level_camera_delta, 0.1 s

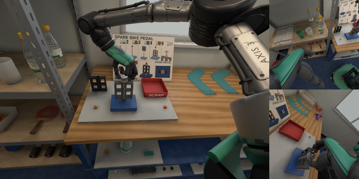R -26 260 407, 0 100 -1, 100 0 -9, 31, tips 15 23 124, 24 70 125, 7 70 125, -10 40 66, -21 38 59. L -464 80 47, 40 91 -14, 33 -29 -90, 96, tips 15 12 123, 21 -106 124, 4 -106 125, -13 -107 122, -28 -104 102. Base. Head -28 32. Camera 1289, 4 63 78, 100 -7 0

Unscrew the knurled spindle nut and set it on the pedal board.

R500500500500499500491t500505500i500495500m500495500r500500500l500500500 L500500500 B500500500
